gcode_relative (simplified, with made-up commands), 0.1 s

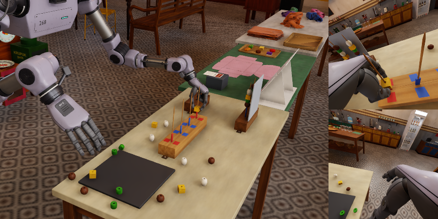R 550 -401 334, 4 37 -93, 97 -23 -6, 96, tips 15 -12 123, 26 105 124, 5 106 125, -16 106 122, -40 102 103. L 564 417 110, 2 -24 -97, -97 -26 5, 14, tips 14 -26 124, 22 -66 125, 5 -45 63, -12 -42 56, -28 -40 52. Base. Camera 1137 -1116 857, -40 81 -43, 88 46 6

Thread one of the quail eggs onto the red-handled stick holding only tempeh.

T2 G91 G1 X-5.5 Y6.0 Z8.2 A0.0 B0.0 C-0.3 S23.9
T2 M100 (thumb) 0.0 1.8 0.0
T2 M100 (index) 0.5 -2.0 0.0
T2 M100 (middle) 0.0 -0.4 1.7
T2 M100 (ring) 0.0 1.1 2.1
T2 M100 (little) 0.5 0.6 1.7
